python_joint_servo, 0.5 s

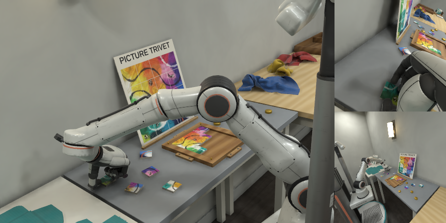R joints -44 36 77 -69 96 108, 630 334 822, 26 5 -96, 24 -97 1, 23, tips 23 35 155, 24 97 156, 9 61 104, -14 57 93, -30 55 84. Torso joints 334. Base. Camera -380 777 1528, 74 -54 -40, -62 -78 -8
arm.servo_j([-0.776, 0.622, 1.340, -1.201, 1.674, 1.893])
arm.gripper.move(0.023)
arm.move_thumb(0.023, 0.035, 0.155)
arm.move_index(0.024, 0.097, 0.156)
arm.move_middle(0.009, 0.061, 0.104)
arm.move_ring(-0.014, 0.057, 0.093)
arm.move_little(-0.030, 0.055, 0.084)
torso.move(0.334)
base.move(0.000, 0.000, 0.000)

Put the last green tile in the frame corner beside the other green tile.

arm.servo_j([-0.769, 0.580, 1.376, -1.202, 1.675, 1.883])
arm.gripper.move(0.009)
arm.move_thumb(0.024, 0.042, 0.153)
arm.move_index(0.025, 0.091, 0.154)
arm.move_middle(0.009, 0.062, 0.098)
arm.move_ring(-0.014, 0.058, 0.087)
arm.move_little(-0.030, 0.057, 0.079)
